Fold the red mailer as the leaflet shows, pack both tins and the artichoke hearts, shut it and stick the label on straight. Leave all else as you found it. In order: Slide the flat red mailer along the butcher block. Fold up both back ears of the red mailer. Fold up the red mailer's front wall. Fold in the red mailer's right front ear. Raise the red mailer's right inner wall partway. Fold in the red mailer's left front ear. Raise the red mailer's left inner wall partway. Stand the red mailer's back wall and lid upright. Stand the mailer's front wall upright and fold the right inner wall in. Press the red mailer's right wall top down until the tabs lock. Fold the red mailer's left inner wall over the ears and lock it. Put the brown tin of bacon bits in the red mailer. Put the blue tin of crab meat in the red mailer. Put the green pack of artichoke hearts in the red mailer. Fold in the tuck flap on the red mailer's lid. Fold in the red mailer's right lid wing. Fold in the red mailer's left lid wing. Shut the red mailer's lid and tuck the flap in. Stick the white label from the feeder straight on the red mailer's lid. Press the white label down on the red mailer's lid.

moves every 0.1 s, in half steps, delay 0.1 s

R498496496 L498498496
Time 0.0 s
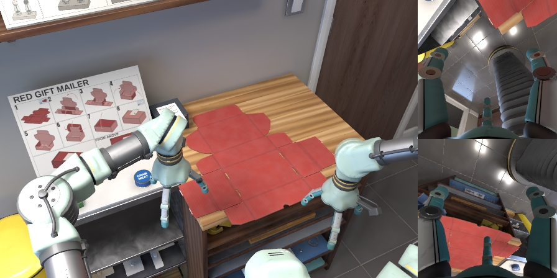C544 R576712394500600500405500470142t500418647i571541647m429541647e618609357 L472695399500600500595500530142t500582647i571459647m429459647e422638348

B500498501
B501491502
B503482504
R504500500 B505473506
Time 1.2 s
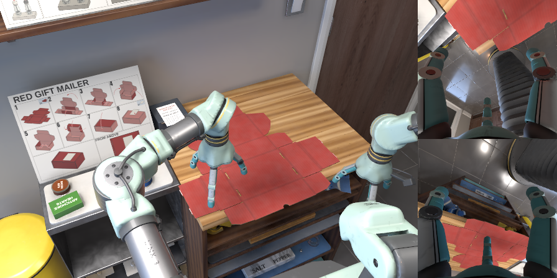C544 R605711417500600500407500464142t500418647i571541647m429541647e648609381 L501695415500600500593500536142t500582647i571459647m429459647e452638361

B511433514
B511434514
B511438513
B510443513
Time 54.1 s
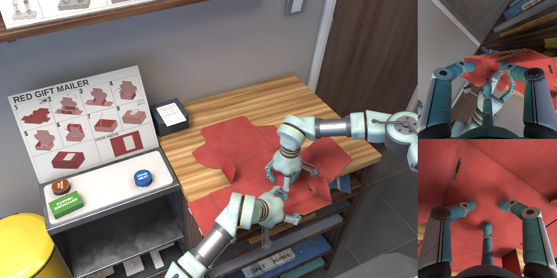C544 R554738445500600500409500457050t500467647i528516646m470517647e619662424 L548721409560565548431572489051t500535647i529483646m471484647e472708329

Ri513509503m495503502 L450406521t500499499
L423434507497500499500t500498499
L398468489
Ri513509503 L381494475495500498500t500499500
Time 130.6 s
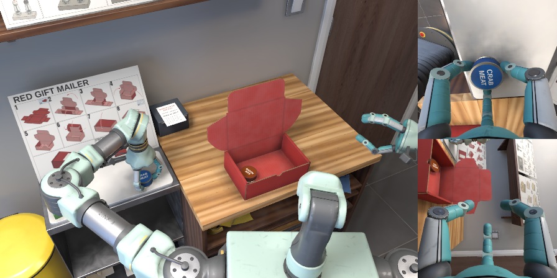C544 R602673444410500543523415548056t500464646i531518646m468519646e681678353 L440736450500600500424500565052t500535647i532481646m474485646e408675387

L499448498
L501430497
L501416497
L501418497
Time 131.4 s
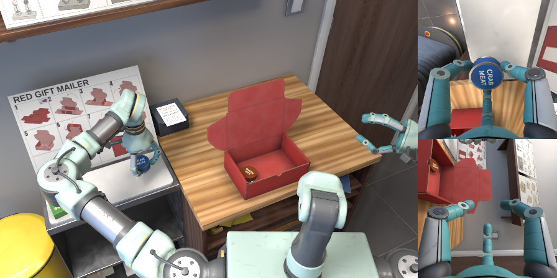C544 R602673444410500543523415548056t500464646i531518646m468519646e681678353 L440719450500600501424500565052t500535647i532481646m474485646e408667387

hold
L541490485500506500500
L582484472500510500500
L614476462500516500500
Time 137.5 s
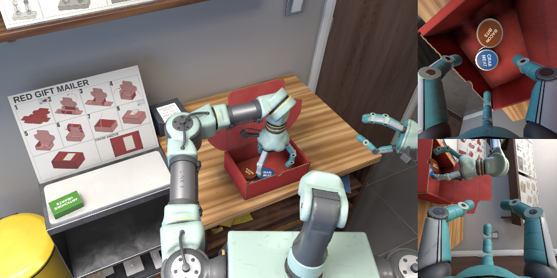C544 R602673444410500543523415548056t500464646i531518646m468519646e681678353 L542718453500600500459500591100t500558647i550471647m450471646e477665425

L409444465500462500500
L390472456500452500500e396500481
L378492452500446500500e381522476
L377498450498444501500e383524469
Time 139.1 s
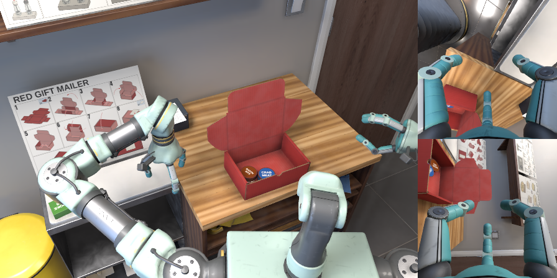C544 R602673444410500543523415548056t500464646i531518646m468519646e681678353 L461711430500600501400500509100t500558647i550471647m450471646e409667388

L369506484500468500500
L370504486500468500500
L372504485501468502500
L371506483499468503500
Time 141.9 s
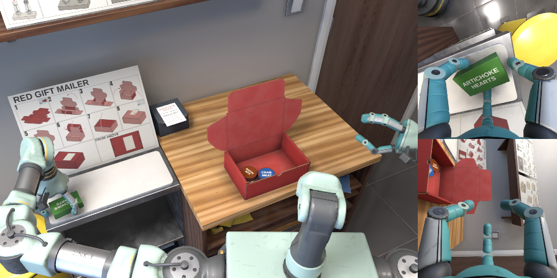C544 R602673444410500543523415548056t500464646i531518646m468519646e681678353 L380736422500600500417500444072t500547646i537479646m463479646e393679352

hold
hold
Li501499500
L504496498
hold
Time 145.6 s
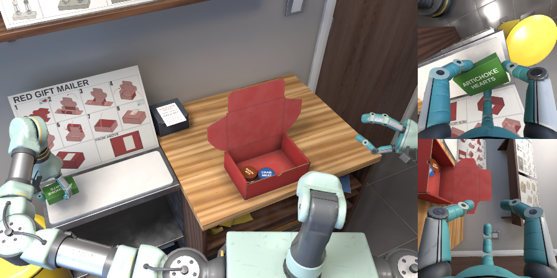C544 R602673444410500543523415548056t500464646i531518646m468519646e681678353 L380718422500600500417500444059t500537646i533481646m467481646e394675354

hold
hold
hold
L501498497
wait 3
L546492500501504502500
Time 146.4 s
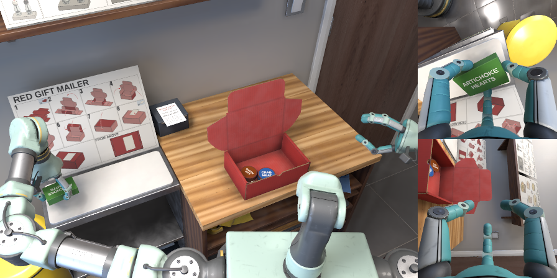C544 R602673444410500543523415548056t500464646i531518646m468519646e681678353 L380718421500600500417500444059t500537646i533481646m467481646e394675354

L589490506501508502500e503494501
L625486508500512500500e503488507
L630486510500512500500e504486516
L630486510499514498500e506490525
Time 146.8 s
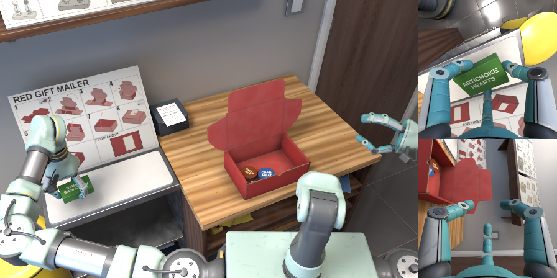C544 R602673444410500543523415548056t500464646i531518646m468519646e681678353 L395717423499600500415499448059t500537646i533481646m467481646e394675354

L630488510500514500500t500488497i483508495m517509494
L628488509499512498500
L628486509499512498500
L628486509501512497500
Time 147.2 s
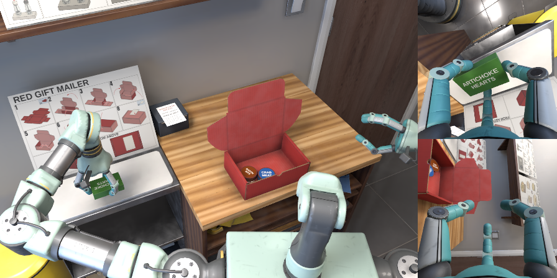C544 R602673444410500543523415548056t500464646i531518646m468519646e681678353 L417715425499600500411499454059t500537646i533481646m467481646e395673359

L628486509501512497500
L628488509502512499500
L628488509500512500500
L628488509500512500500
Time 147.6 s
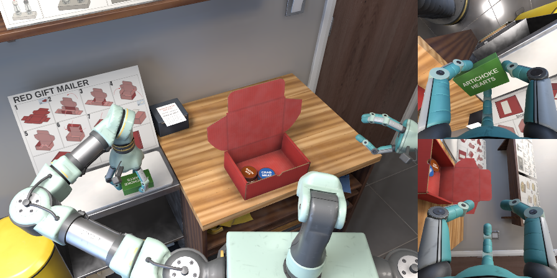C544 R602673444410500543523415548056t500464646i531518646m468519646e681678353 L439714427499600501408499461059t500537646i533481646m467481646e399671370

L628488509499512498500
L628486509499512498500
L627488511499512498500
L625488514499512498500
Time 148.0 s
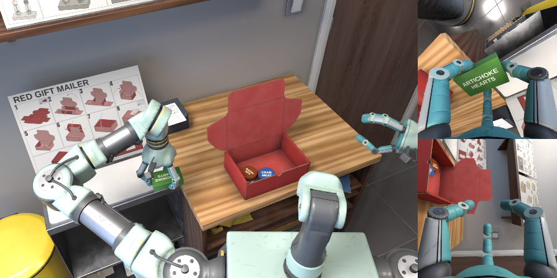C544 R602673444410500543523415548056t500464646i531518646m468519646e681678353 L462712429499600500405499468059t500537646i533481646m467481646e407669385

L625490519501512497500
L625490523502514499500
L623490528502514499500
L621492535500514500500
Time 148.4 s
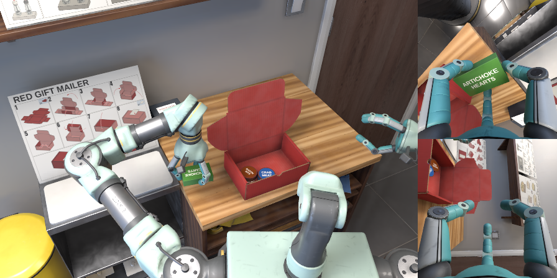C544 R602673444410500543523415548056t500464646i531518646m468519646e681678353 L484711433499600500403499475059t500537646i533481646m467481646e421668401

L619494541499514498500
L616496548499514498500
L612496554502514499500
L608496561502516499500
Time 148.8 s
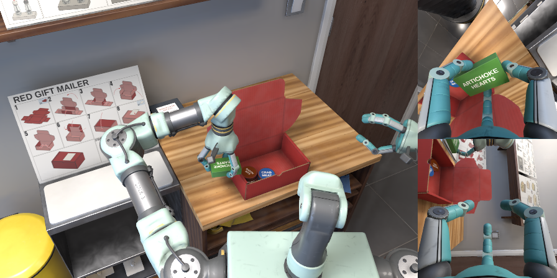C544 R602673444410500543523415548056t500464646i531518646m468519646e681678353 L505710441499600500401499483059t500537646i533481646m467481646e439666414

L606498566502516499500
L603498569502516499500
L602498572502514499500
L600498573502514499500
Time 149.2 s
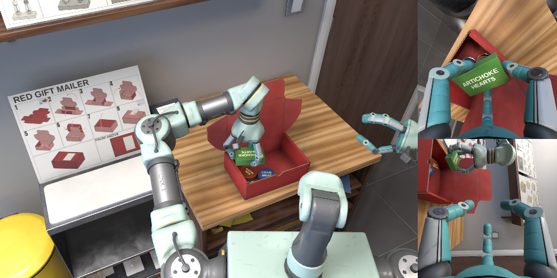C544 R602673444410500543523415548056t500464646i531518646m468519646e681678353 L524710453499600500400499493059t500537646i533481646m467481646e459664422

L598502573502514499500
L589514566502514499500
L575532555502512499500
L547554534
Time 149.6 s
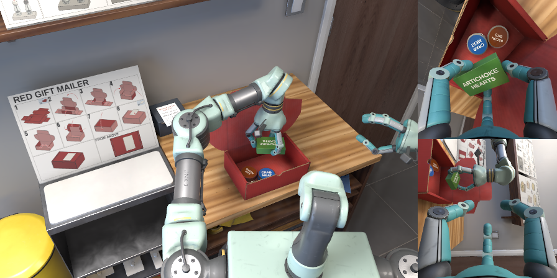C544 R603673444410500543523415548056t500464646i531518646m468519646e681678353 L541712465499600499400499501059t500537646i533481646m467481646e482662425

L522572517
L502582506
L497584499
L496574500
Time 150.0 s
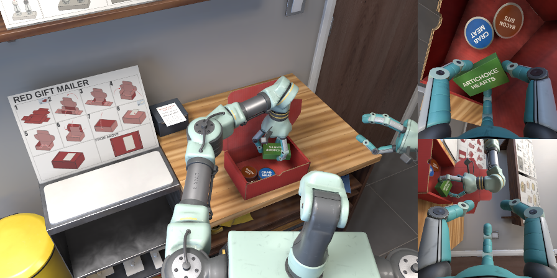C544 R602673444410500543523415548056t500464646i531518646m468519646e681678353 L546725469499600500400499503059t500537646i533481646m467481646e491669426

L497562497502502499500
L498548496
L498538496
L497522499
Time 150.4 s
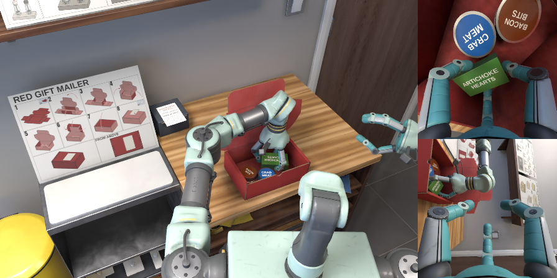C544 R603673444410500543523415548056t500464646i531518646m468519646e681678353 L546736469499600500400499504059t500537646i533481646m467481646e490677427

hold
L497504497
hold
hold
L497498499
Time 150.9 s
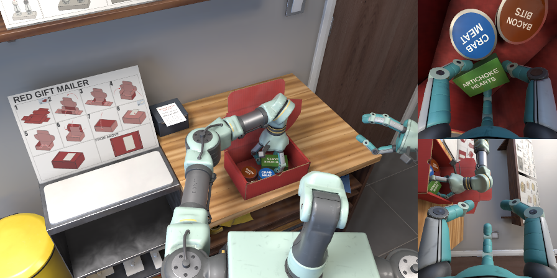C544 R602673444410500543523415548056t500464646i531518646m468519646e681678353 L546738469499600501400499504059t500537646i533481646m467482646e489679427

L497498499500500500500
hold
hold
L498496496
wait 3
Lt500489498m517508495
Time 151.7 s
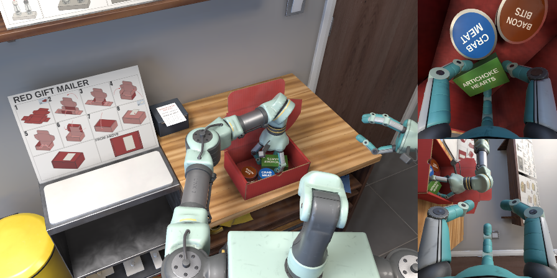C544 R602673444410500543523415548056t500464646i531518646m468519646e681678353 L546737469499600500400499504059t500538646i533481646m467482646e489679427

L497498499t500495499i492504498m508504498
Lt500500499i500500501m500500501
Lt500501500i501499500m499499500
Lt500503500i502499500m498499500
Lt500504500i503498499m497498499
Lt500506500i505497500m494497500
Li504497500m495497500
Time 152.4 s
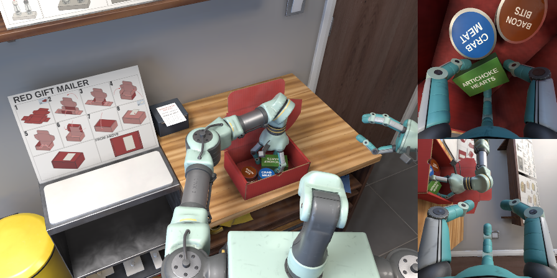C544 R602673444410500543523415548056t500464646i531518646m468519646e681678353 L546737469499600501400499504067t500542646i536480646m464480646e490679427

hold
hold
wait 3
L498476496
L496444495
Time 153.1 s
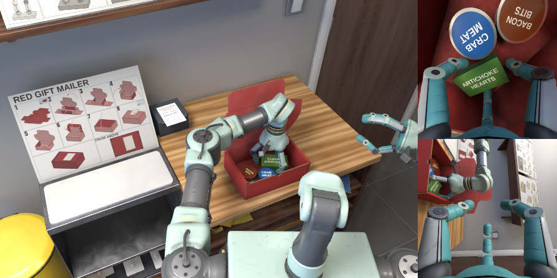C544 R602673444410500543523415548056t500464646i531518646m468519646e681678353 L546737469499600501400499504075t500545646i540477646m460477646e490679427

L498410494
L496394495
L495392487502502499500
L487398475506508498500
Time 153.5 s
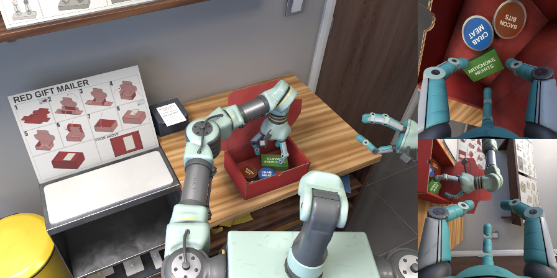C544 R602673444410500543523415548056t500464646i531518646m468519646e681678353 L546723469499600501400499504075t500545646i540477646m460477646e490671426

L485422469505510496500
L486456478
hold
hold
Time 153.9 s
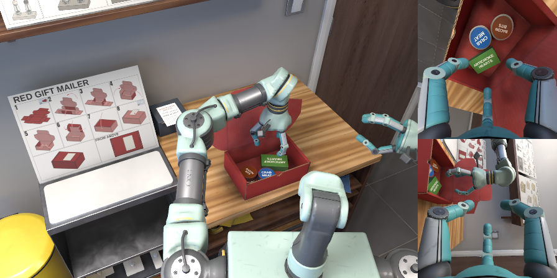C544 R602673444410500543523415548056t500464646i531518646m468519646e681678353 L544711465501600503400501509075t500545646i540477646m460477646e485662425

hold
hold
hold
hold
L494496496
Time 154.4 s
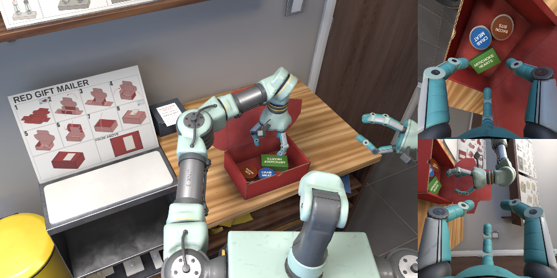C544 R602673444410500543523415548056t500464646i531518646m468519646e681678353 L544711465501600503400501509075t500545646i540477646m460477646e485662425

hold
hold
hold
L481498467507512497500t500495500i496502500m504502500
L466500434514522492500t500488500i490506500m510506500
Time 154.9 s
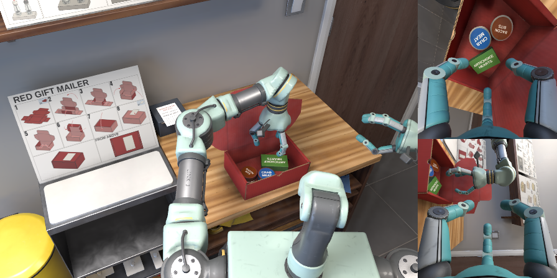C544 R602673444410500543523415548056t500464646i531518646m468519646e681678353 L544711465501600503400501509075t500545646i540477646m460477646e484662425

L449502406519532488500i490506500m510506500
L443504396521536487500t500498500i497502500m503501500
L444506393521540487500t500499500i499500500m501500500
L445508391521540487500t500498500i498501500m502501500
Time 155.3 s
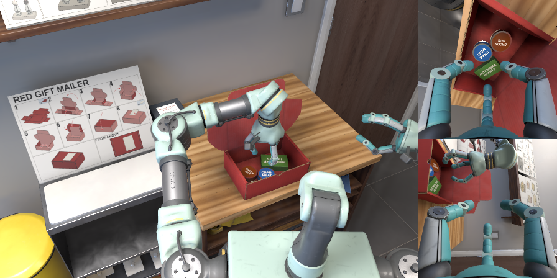C544 R602673444410500543523415548056t500464646i531518646m468519646e681678353 L537712453508599512403505525055t500535646i531482646m469482646e466665424

L446508393521540487500t500491499i490505498m510506498
L444508393521538487500t500499500i499500500m501500500
L457506418515530489500t500501500i500500501m501500500
L475502452t500502501i502499501m498499501
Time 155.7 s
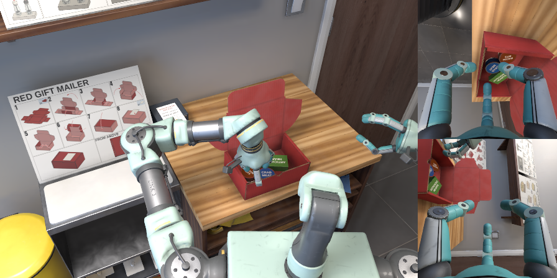C544 R603673444410500543523415548056t500464646i531518646m468519646e681678353 L528713435520596522412507548045t500531646i526484646m473485646e448670419

L490500482
hold
hold
hold
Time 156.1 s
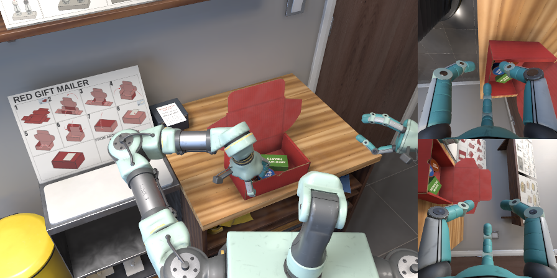C544 R602673444410500543523415548056t500464646i531518646m468519646e681678353 L526714429524594524416508554050t500533647i529483647m471483646e443672417

hold
B500499501
B502492509
B505480521
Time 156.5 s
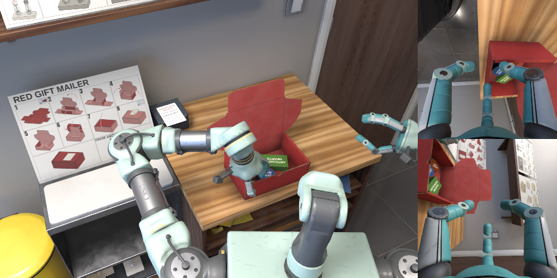C544 R602673444410500543523415548056t500464646i531518646m468519646e681678353 L525714429524594524416508554050t500533647i529483647m471484647e443672417

B509467535
B512456547
B515447557
B517440564
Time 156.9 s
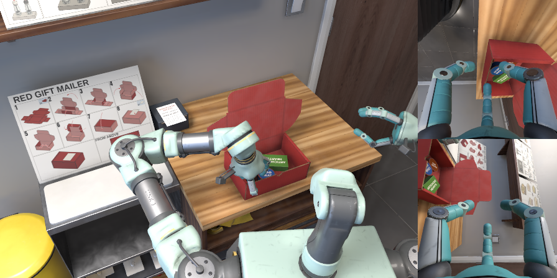C544 R602673452407500536519415550056t500464646i531518646m468519646e690678368 L527714430522594525412508547050t500533647i529483647m471484647e447672412

B519437567
B519437567
B518440564
B516446559
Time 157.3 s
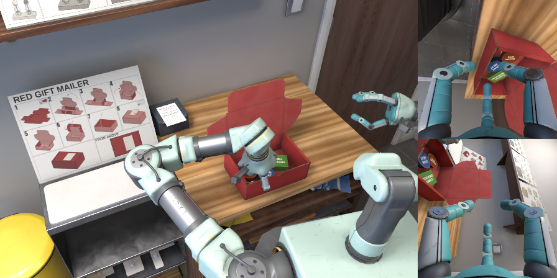C544 R604673470402500518510415552056t500464646i531518646m468519646e703678403 L534714435517594529405507530050t500533647i529483647m471484647e457672402

B513455550
B509466538
B506478524
R494494492
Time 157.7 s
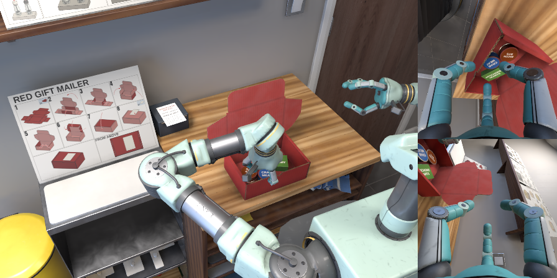C544 R601674484400500504502416554056t500464646i531518646m468519646e709678431 L537714439512594531402507516050t500533647i529483647m471484647e465672395

hold
hold
hold
hold
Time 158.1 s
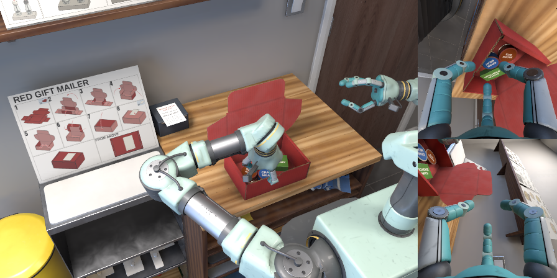C544 R600673484400500502501415553056t500464646i531518646m468519646e710678435 L536714439512594531401508515050t500533647i529483647m471484647e466672394

hold
hold
hold
hold
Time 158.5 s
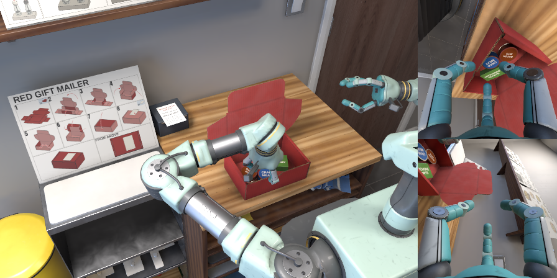C544 R601674485400500502501415553056t500464646i531518646m468519646e710678435 L537714439512594531401508515050t500533647i529483647m471484647e466672395

hold
hold
hold
R468496501498500501500 L503518501t500494500i496503500m504502500
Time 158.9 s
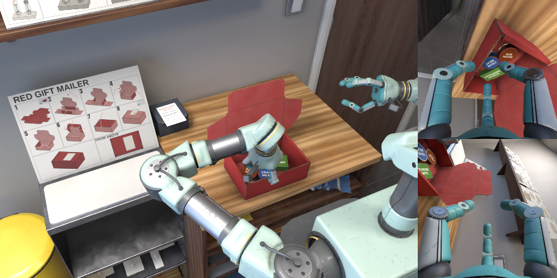C544 R600673485400500502501415553056t500464646i531518646m468519646e710678435 L537714439512594531401508515050t500533647i529483647m471484647e466672394

R437496505496500500500 L503540503
R410496508 L504558500t500494500i496503500m504502500
R404496510496500500500 L502560499t500494500i495503500m504502500
R406496509496500500500 L500550496t500494500i495503500m504502500
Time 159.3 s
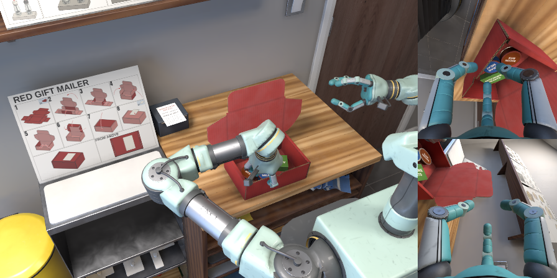C544 R590673486400500502501417555056t500464646i531518646m468519646e705677440 L537721440512594531401508515039t500526647i525486647m475486647e466676395

R408496509494500501500 L500536496t500494500i495503500m504503500
R410496508494500501500 L500518496t500494500i495503500m504503500
R410496508 L500508496t500494500i495503500m504503500
R416496507496502500500 L500500496t500494500i495503500m504502500
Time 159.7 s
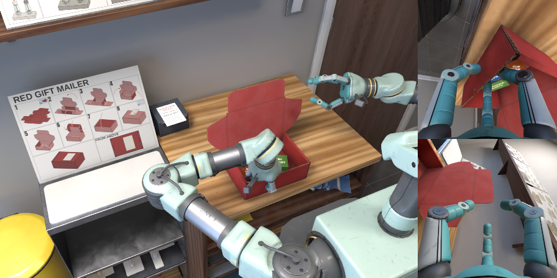C544 R574673488400500501501419558056t500464646i531518646m468519646e695676450 L538727440512594531401508515026t500519647i519489647m480489647e466681395

R424496506 Lt500494500i495503500m504502500
R438496502 L499498494t500494500i495503500m504502500
R447496499498500501500 Lt500494500i495503500m504502500
R455496497 Lt500494500i495503500m504502500
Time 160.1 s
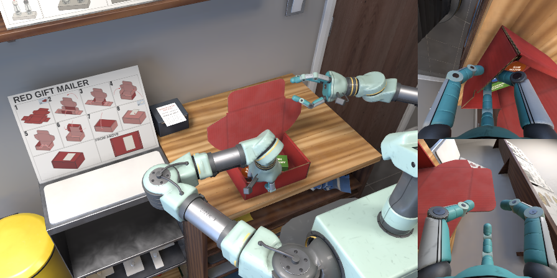C544 R561673490400500502501419559056t500464646i531518646m468519646e685675458 L538728439512594531401508515013t500511647i513493647m484491647e466681395

R458496498 L500498496t500494499i494503499m505503500
R458496498 Li499500499m505503500
R460498498 Lt500499499m505503500
R472498496 L501498497m505503500
